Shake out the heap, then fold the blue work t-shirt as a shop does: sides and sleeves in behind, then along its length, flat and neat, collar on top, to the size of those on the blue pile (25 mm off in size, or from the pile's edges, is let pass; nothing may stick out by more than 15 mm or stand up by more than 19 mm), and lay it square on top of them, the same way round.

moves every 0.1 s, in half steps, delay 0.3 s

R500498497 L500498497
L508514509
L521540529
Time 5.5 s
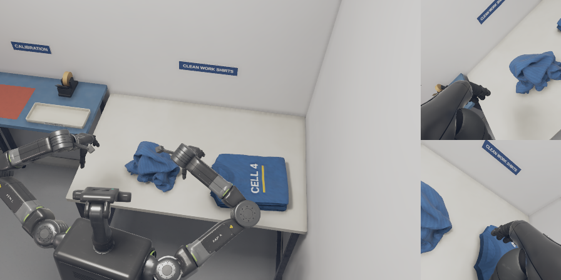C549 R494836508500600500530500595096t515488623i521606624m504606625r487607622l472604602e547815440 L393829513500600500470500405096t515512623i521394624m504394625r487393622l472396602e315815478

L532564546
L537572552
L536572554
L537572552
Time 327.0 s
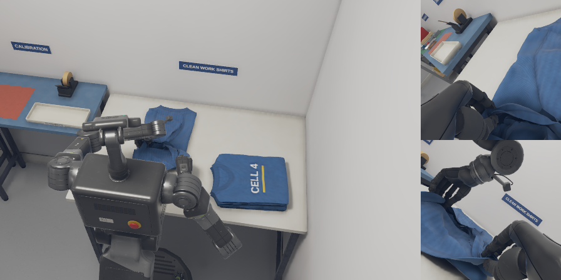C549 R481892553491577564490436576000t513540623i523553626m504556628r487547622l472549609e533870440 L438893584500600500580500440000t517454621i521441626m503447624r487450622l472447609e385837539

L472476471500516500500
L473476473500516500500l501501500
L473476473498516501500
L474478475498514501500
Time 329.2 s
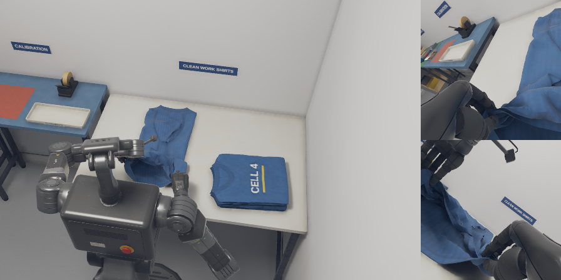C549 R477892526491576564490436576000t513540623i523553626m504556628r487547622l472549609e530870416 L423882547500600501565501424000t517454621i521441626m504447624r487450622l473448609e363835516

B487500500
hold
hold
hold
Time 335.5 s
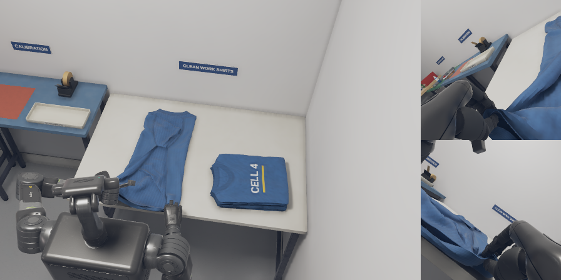C549 R472897494494566575495425566000t513540623i523553626m504556628r487547622l472549609e501876368 L400888517485594530544534417000t517454621i521441626m504447624r487450622l473448609e342833475

R503510497510504502500e550492521 L518498488515526506500
L517498486511530504500
L520498484508534501500
L522498482508536501500
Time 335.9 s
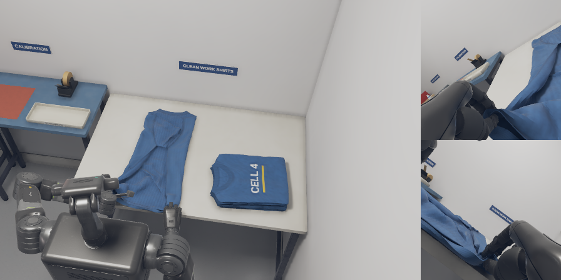C549 R472900494496563578496422563000t513540623i523553626m504556628r487548622l472549609e507875371 L403887515487590543528544415000t517454621i521441626m504447624r487450622l473448609e341833474

L525498483507536499500e485486497
L526498484506534501500e484482500
L526498484506534501500e483482498
L525500483506536501500e482486494
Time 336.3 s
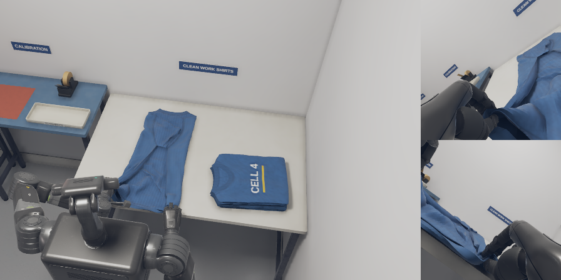C549 R472900494496561579497421561000t513541623i523553626m504556628r487548622l472549609e509875372 L407887512495587549511550414000t517454621i521441626m504447624r487450622l473448609e338831473

L523500484506536501500e479484494
L523504487503534500500e481484495
L522506490500532500500e485482497
L521510491496530501500
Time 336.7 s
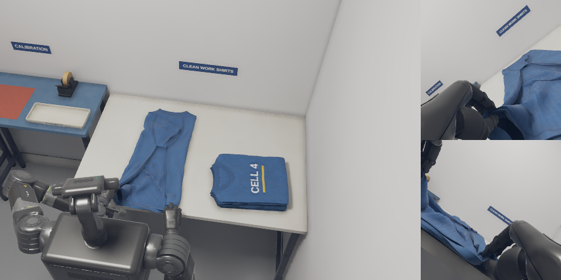C549 R472900494496561579497421561000t513541623i523553626m504556628r487548622l472549609e508875372 L412887509508584553488554416000t517454621i521441626m504447624r487450622l473448609e335828473

L522510492496530501500
L522510492496530501500
L521510491496530501500
L521510491496530501500e494482502
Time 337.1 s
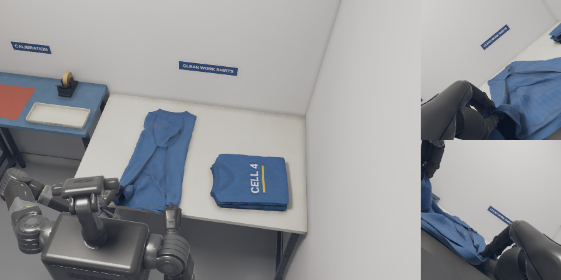C549 R472900494496561579497421561000t513541623i523553626m504556628r487548622l472549609e508875372 L417888506518585550471553421000t517454621i521441626m504447624r487450622l473448609e332825472

L521512491497530503500e497482505
L521514494495530504500
L520514496494530505500e494490499
L519514498494530505500e489496493
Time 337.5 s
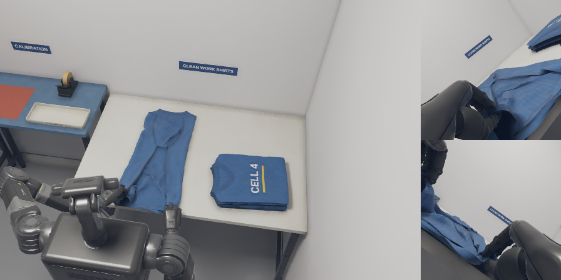C549 R472900494496561579497421561000t513541623i523553626m504556628r487548622l472549609e508875372 L421891504527586543455551427000t517454621i521441626m504447624r487450622l473448609e330822472

L517514496494530505500e493498495
L517514496494530505500
L517514496494528505500
L512510498495520504500
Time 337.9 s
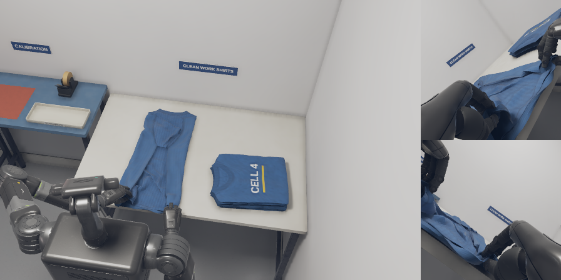C549 R472900494496561579497421561000t513541623i523553626m504556628r487548622l472549609e508875372 L425894503532588535440547436000t517454621i521441626m504447624r487450622l473448609e329820472

hold
hold
hold
hold
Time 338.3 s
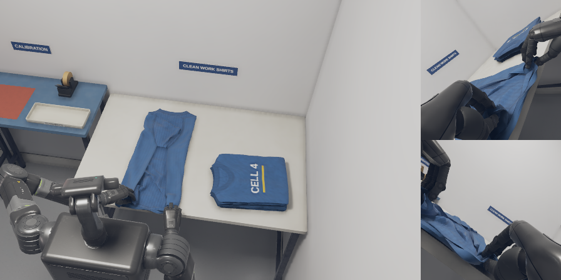C549 R472900494496561579497421561000t513541623i523553626m504556628r487548622l472549609e508875372 L428896502534590526429543445000t517454621i521441626m504447624r487450622l473448609e329819473

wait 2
L512502498503500497500
L522504492505500493500
L528506490507500492500
L528504490508500491500
L529506492508500491500
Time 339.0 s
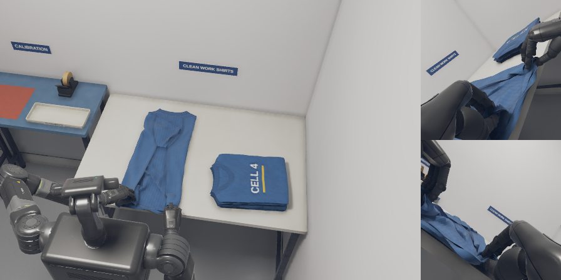C549 R472900494496561579497421561000t513541623i523553626m504556628r487548622l472549609e508875372 L429896502535590527429544445000t517454621i521441626m504447624r487450622l473448609e329819473

L526508491507498489500e516532497
L518506493507498492500t500485494i499516494m500503499r500499500l499498500
L509502495505496493500t499499500i499508497m500498500r500495500l500495500
L503500497503496495500t498509503i500503499m500496501r500493500l499493500
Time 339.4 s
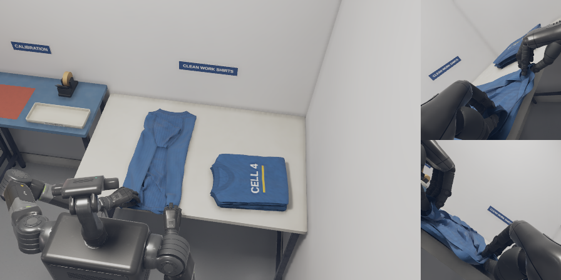C549 R472900494496561579497421561000t513541623i523553626m504556628r487548622l472549609e508875372 L434898500540586531432551447000t517454621i521441626m504447624r487450622l473448609e332826472

L500502497503494495500t498511503i500502499m500495501r500493500l500495500
L500502497505494496500t498512502i500500499m500494501r500495500l500495500
L500502497505494496500t499506501i500498500m500497501
L500502497505496496500t500503500i500497500m500497500r500497500l500496500
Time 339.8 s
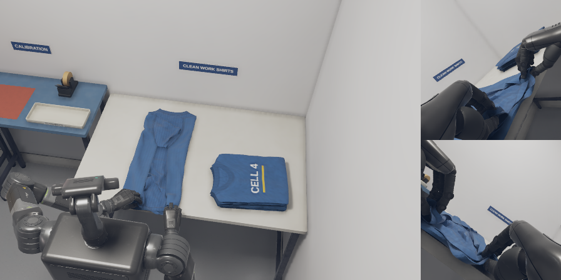C549 R472900494496561579497421561000t513541623i523553626m504556628r487548622l472549609e508875372 L436898499543583535436555447000t516459623i521443625m504445624r487444622l472442609e333830471

L502502499503496495500t500501500i500497500m500498500r500497500l500497500
L500502497503494495500t500502500i500497500m500497500r500497500l500497500
L500502497503494495500l500498500
L496502485506490495500t500504500i500496500m500497500r500497500l500496500
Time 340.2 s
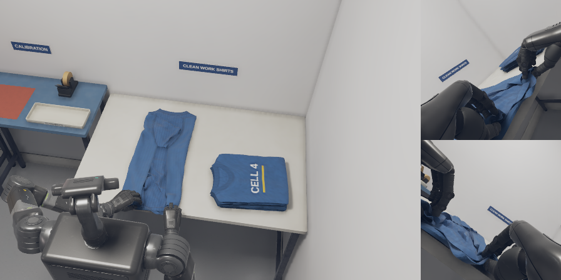C549 R472900494496561579497421561000t513541623i523553626m504556628r487548622l472549609e508875372 L436899499544581539439558447011t515467625i521441625m504440625r487440622l472438609e333832470

L494502474506486495500t500502500i500498500l500498500
L492502465505482496500t500504500i500496500m500496500r500495500l500496500
L492502465505482496500t500502500i500498500m500498500r500498500l500498500
L492502465505482496500t500505500i500495500m500495500r500495500l500495500e506530482
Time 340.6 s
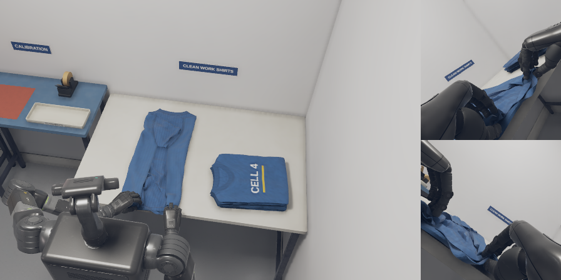C549 R472900494496561579497421561000t513541623i523553626m504556628r487548622l472549609e508875372 L436899497545578544444562445018t515470625i521437625m504437625r487436622l472434609e333836468

L491500466506484495500t500502500i500498500m500498500r500499500l500498500e505526483
L483486473503486497500t500506500i500494500m500494500r500494500l500494500
L474474480500490500500t501502500i500498500m500499500r500498500l500498500
L466462486497490503500t501507500i500493500m500494500r500493500l500494500
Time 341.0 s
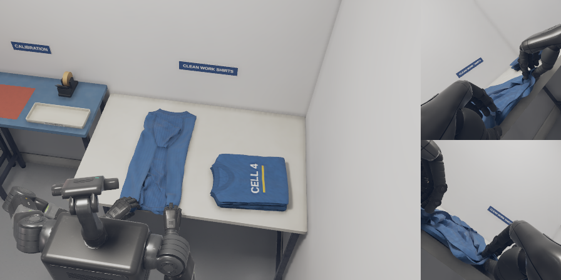C549 R472900493496561579497421561000t513541623i523553626m504556628r487548622l472549609e508875372 L434899491541575551453566441026t514474625i521433625m504432625r487432622l472430610e333842464

L464460488497492503500t500502500i500499500m500499500r500499500l500499500
L464460488497492503500t500507500i500494500m500493500r500494500l500494500
L467462491497492503500t500506500i500494500m500494500r500494500l500494500e472478491
L478474495498494501500t500506500e482484497
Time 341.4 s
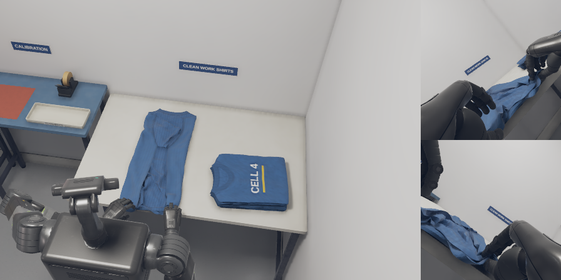C549 R472900493496561579497421561000t513541623i523553626m504556628r487548622l472549609e508875372 L429895487538575554457566439033t515477625i521429625m504429625r487428622l472426610e330842461

hold
hold
hold
hold
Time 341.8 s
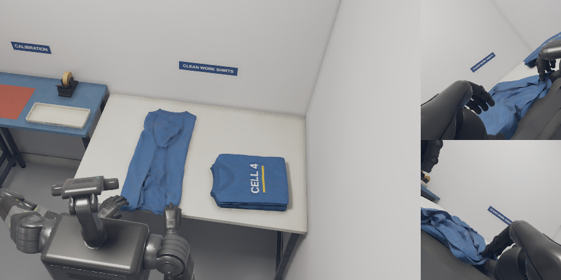C549 R472900493496561579497421561000t513541623i523553626m504556628r487548622l472549609e508875372 L423888485534577555459564435048t515485625i521421625m504421625r487420622l472419610e325838460

hold
hold
L503500500
hold
L501500502
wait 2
R503512495507502499500
R504520486513500500500
R504518486513498500500t505522491i497486494m500488494r500502500l500502500
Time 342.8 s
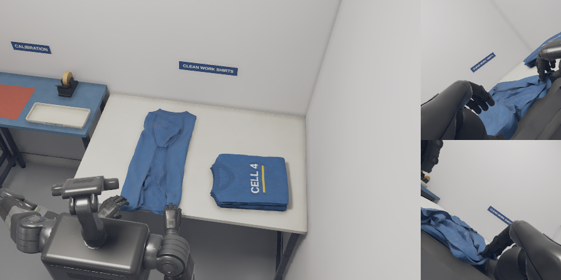C549 R472900493496561579497421561000t513541623i523553626m504556628r487548622l472549609e508875372 L423889485534577555459564435049t515486625i521421625m504421625r487420622l472419610e325838460

Rt503508497i498495497m500495496r500506500l500505500
Rt502498501i499504500m500499497r500507500l500508500
Rt503497501i500503499r500507500
R500500500t503497501l500505500
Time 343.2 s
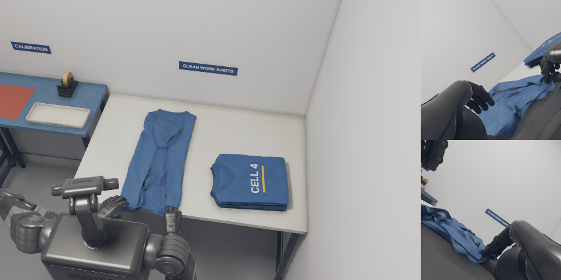C549 R472902492496557582497418557000t513541623i523553626m504557628r487548622l472549609e514874374 L423889485534577555459564435049t515486625i521421625m504421625r487420622l472419610e325838459

Rt502497500i499501498m501500498r500504500l500504500
R500500500t501497500
R500500500t501496500i499502499m501502499r500503500l500503500
Rt500498500i500503500m501503500l500503500
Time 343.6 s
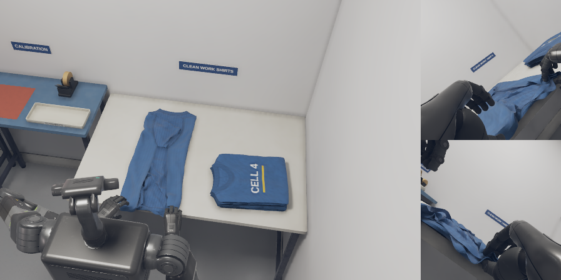C549 R473903492496556583497417556005t515537624i522557626m503557626r487555622l472557609e514874374 L423889485534577555459564435049t515486625i521421625m504421625r487420622l472419610e325838459

R502502499t499498500i500505500m500504500r500503500l500504500
Ri500503501m500503501
R502502499t499497500i500503501m499503501r500504500l500503500
R500500500i500501501
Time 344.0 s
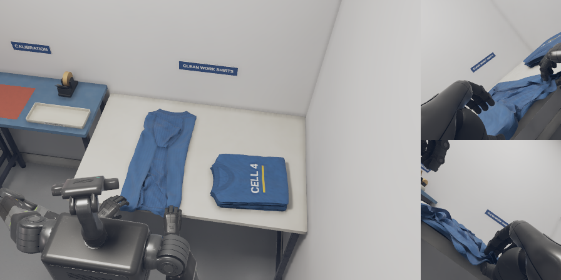C549 R472903491496556583497417556011t516533624i521559624m505559624r487559622l472561609e514874374 L423889485534577555459564435049t515486625i521421625m504421625r487420622l472419610e325838460

R500500497t500497500i500502500m500503500r500503500l500503500
R500500487t500498500r500503500l500503500
R500500477497500500500t500498500i500502500m500502500
R499500470t500497500i500503500m500503500r500503500l500503500e496492470
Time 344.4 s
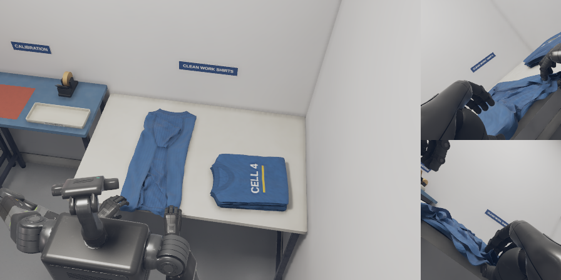C549 R473903491496556583497417556017t515531624i521563625m504563625r487563622l472565609e514873374 L423889485534577555459564435049t515486625i521421625m504421625r487420622l472419610e325838460

R500498469496500501500e496490467
R499498467t500496500i500504500m500504500r500503500l500504500
R502496470494500499500t500498500i500502500m500502500l500502500
R502478477489498499500t500494500i500505500m500505500r500506500l500505500
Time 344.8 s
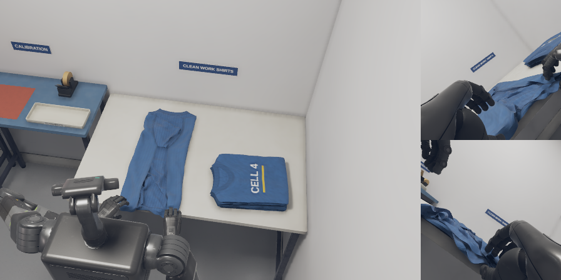C549 R472903487496557582497418557023t515528624i521566625m504566625r487566622l472568609e515872370 L423889485534577555459564435049t515486625i521421625m504421625r487420622l472419610e325838459

R503460487480494498500 L501500502
R502446493480492498500r500503500e449494446
R502448496483492498500t500495500i500505500m500505500r500505500l500505500e474494467
R502452499486492499500e537488504
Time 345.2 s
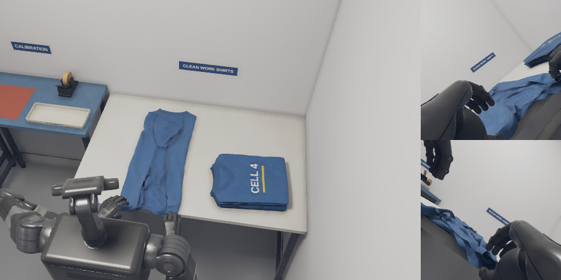C549 R472903482496559580497419559029t515525624i521569625m504569625r487569622l472571609e514870364 L423889485534577555459564435049t515486625i521421625m504421625r487420622l472419610e325838459

R502462499486492499500e587482535
R503468497486494499500e596478546
R503480497489496499500e566482534
R502488499
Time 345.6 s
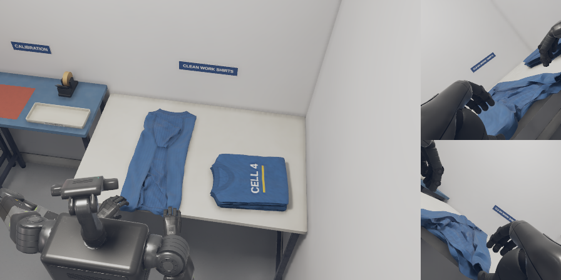C549 R472894479493569572493427568041t515519624i521575625m504575625r487576622l472577609e511869358 L423889485534576555459564435049t515486625i521421625m504421625r487420622l472419610e325838459

hold
hold
hold
hold
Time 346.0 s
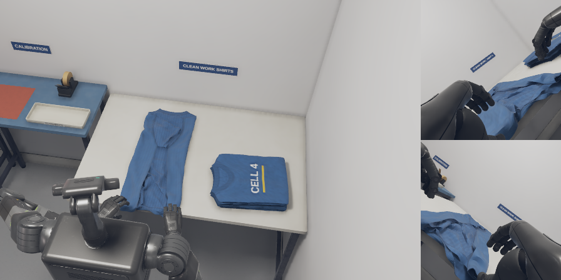C549 R473889479491574566490433574044t514517624i521577625m504577625r487578622l472579609e524865364 L423889485534577555459564435049t515486625i521421625m504421625r487420622l472419610e325838460

hold
R501502504
hold
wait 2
R500504503511504501500t501503500r500497500l500498500
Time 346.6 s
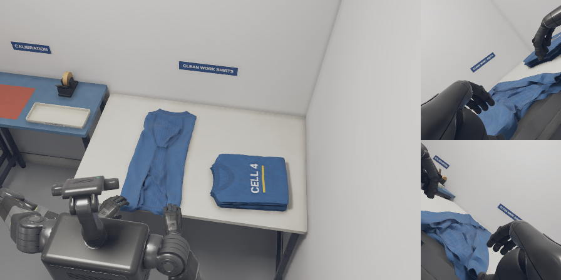C549 R473889479491574566490433574044t514517624i521577625m504577625r487578622l472579609e524865364 L423889485534577555459564435049t515486625i521421625m504421625r487420622l472419610e325838459

R499512506520506502500t501508499i500497500m500499500r500495500l500495500
R498518501523508502500t500503500i500498500m500498500r500498500l500499500e366524436
R498520501517508502500t500504500i500498500m500499500r500497500l500498500e395514459
R498520501514506501500t500499500i500499500e446508484
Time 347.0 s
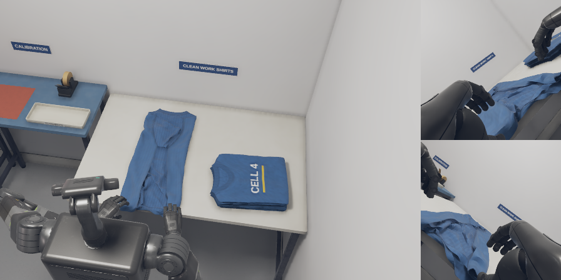C549 R473889479491573568491431572044t515518624i521577625m504577625r487577622l472579609e522866363 L423889485534577555459564435049t515486625i521421625m504421625r487420622l472419610e325838459

R498520504517506502500t500502500i500495500m500495500r500496500l500496500e518504516
R499518506523506502500e559502537
R500514510520504502500e551504541
R501510517t500506499i500497499m500499500e520506530
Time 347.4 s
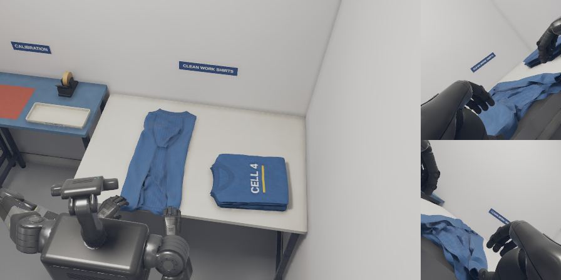C549 R473892480494565576495424564037t515523624i521574625m504575625r487573622l472576609e502869355 L423889485534576555459564435049t515486625i521421625m504421625r487420622l472419610e325838459

R500506523t500499500i500499500m500499500e499510521
R500504523t500502500i500498500e494510518
R500504523t500498500i500501500e495510517
R502506522t500499500i500501500e495508517
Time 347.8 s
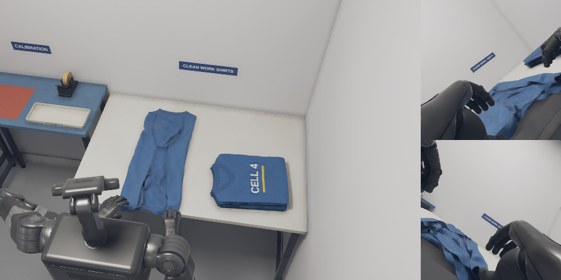C549 R473895482496554584497416554030t515525624i521569625m504570625r487570622l472572609e510870361 L423889485534577555459564435049t515486625i521421625m504421625r487420622l472419610e325838460

R503504516e497506513
Re498502507
hold
hold
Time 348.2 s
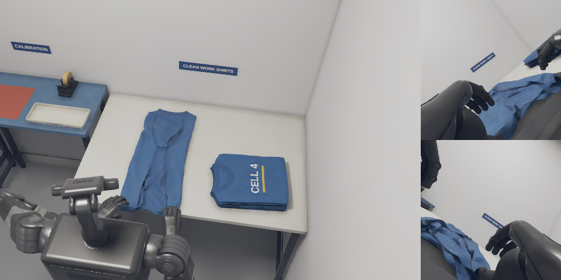C549 R472896486495555584497416554029t515525624i521569625m504570625r487570622l472572609e509872364 L423889485534577555459564435049t515486625i521421625m504421625r487420622l472419610e325838460

hold
hold
R498504504500502500500
R497508505
R496508511
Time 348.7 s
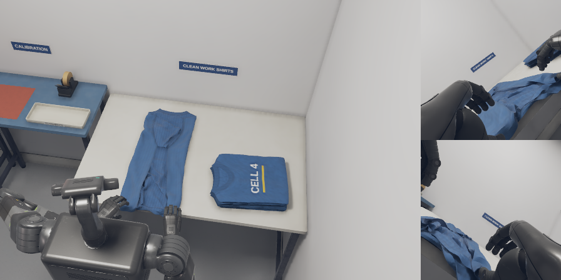C549 R473896486496555584497416555030t515524624i521569625m504570625r487570622l472572609e509872365 L423889485534577555459564435049t515486625i521421625m504421625r487420622l472419610e325838459

R501504514
R502500519
R502498519
R501500517
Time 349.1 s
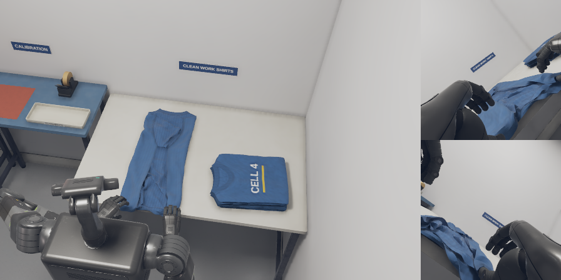C549 R472897487496555584498416554030t515524624i521569625m504570625r487570622l472572609e508873366 L423889485534577555459564435049t515486625i521421625m504421625r487420622l472419610e325838459

R503500516
R503500516
R503498516
hold
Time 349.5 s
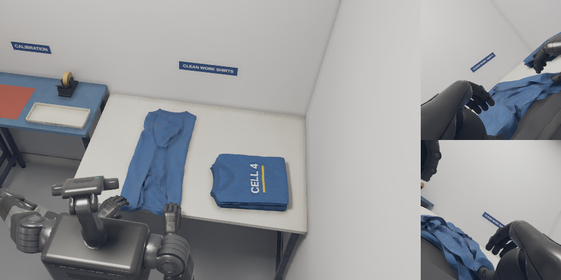C549 R472898491496554584498416554030t515524624i521569625m504570625r487570622l472572609e508874368 L423889485534577555459564435049t515486625i521421625m504421625r487420622l472419610e325838459

R499500506
R500500503
hold
hold
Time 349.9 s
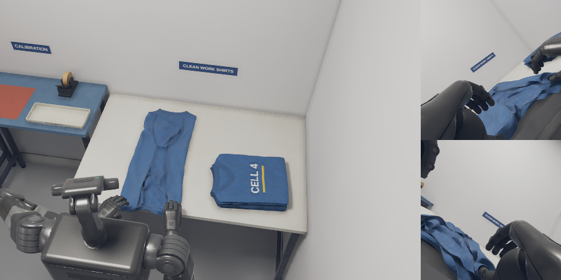C549 R473897493496555584498416554030t515524624i521569625m504570625r487570622l472572609e507875370 L423889485534577555459564435049t515486625i521421625m504421625r487420622l472419610e325838459

R501500504487500497500r500498500l500497500
R501500504477498498500t500504500i500498500m500499500r500495500l500494500e425508471
R500498503t500501500i500499500r500499500l500499500e444506478
Rt500504500i500498500r500496500l501497500e503500500
Rt500499500i501500500r500502500l501502500e547496516
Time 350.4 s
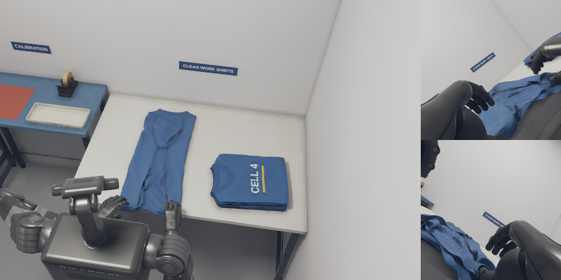C549 R472898493496555584498416555030t515524624i521569625m504570625r487570622l472572609e505875370 L423889485534577555459564435049t515486625i521421625m504421625r487420622l472419610e325838459

R503500503498500501500t500500501i500499500m500499500r500501500l500501500e559494522
R504502505490500500500t500502500i500499500r500497500l500497500e544494519
R501498507482498499500t500499500r501500500l500501500e539496523
R498498507475498497500t500503499r500497500l500497500
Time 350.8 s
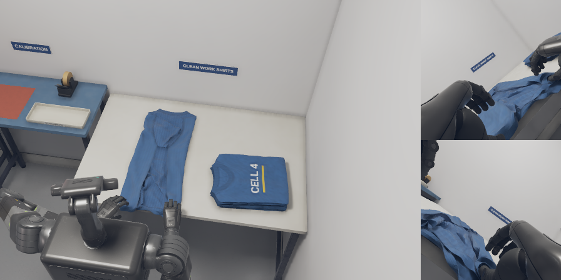C549 R472898493496563578496422562026t515527624i521568625m504569625r487566622l472568609e502876368 L423889485534576555459564435049t515486625i521421625m504421625r487420622l472419610e325838459

R499500508472496497500t500499500m500499500r500502500l500501500
R501504507468496498500t500501500m500501500r500498500l500498500
R501504507468496498500t500505499i500498500m500499500r500497500l500497500
R498504504472498497500t500501500i500499500m500498500r500498500l500498500
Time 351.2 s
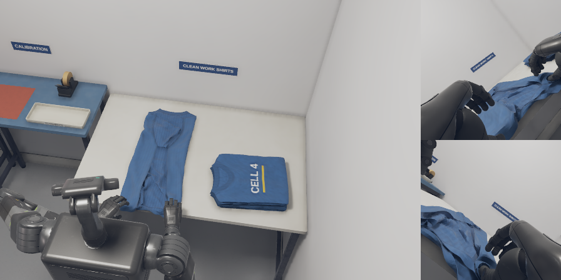C549 R472898494496570572496428569025t515527624i521567625m504568625r488566622l473568610e511875373 L423889485534577555459564435049t515486625i521421625m504421625r487420622l472419610e325838460

Rt500502500i500497500m500496500
R500502497t500502501i500496500m500496500r500498500l500498500
R501502494498500501500i500496500m500496500
R502502496t500503500i500496500m500496500r500496500l500496500
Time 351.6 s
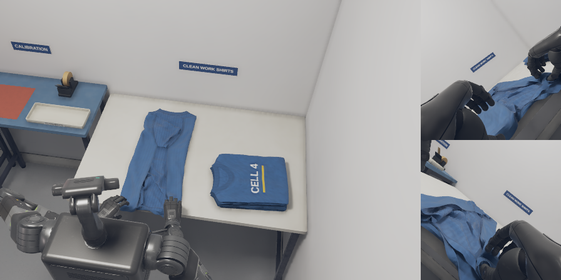C549 R472899495496581558493442581022t515530624i521566625m504567625r487564622l472566610e524871384 L423889485534577555459564435049t515486625i521421625m504421625r487420622l472419610e325838460

R500502497t500503500i500497500m500496500
R500502497t501511496i500495498m500498499r500496500l500496500
R502502496t502522492i500489496m500495498r500496500l500496500
R502502496t503528487i499486494m500493497
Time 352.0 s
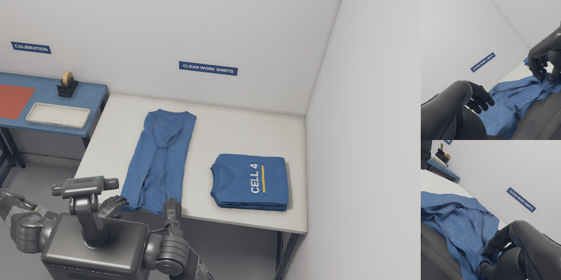C549 R472900494496584554493446584014t515532624i521561625m504562625r487561622l472563610e525871385 L423889485534577555459564435049t515486625i521421625m504421625r487420622l472419610e325838460

R502502496t502521490
R500502497
Rt503521490r500499500
Ri500487495m500494498l500499500
